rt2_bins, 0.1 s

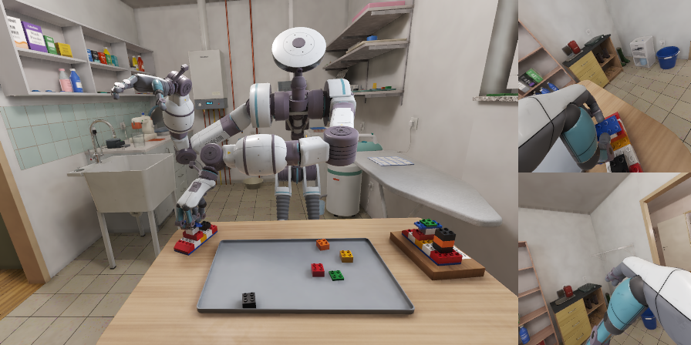R 565 -546 496, 82 20 -54, 45 -80 39, 119, tips 21 -14 152, 30 130 154, 6 130 155. L 664 -383 67, -1 -6 -100, -95 30 -1, 11, tips 24 -34 135, 27 -74 129, 9 -56 79. Camera 1380 -53 482, -95 -12 -29, -11 99 -5

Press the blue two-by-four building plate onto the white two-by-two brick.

0 128 128 128 128 128 128 0 128 128 128 128 128 128 128 128 128 128 128 130 128 128 128 255 128 128 128 128 128 128 128 128 128
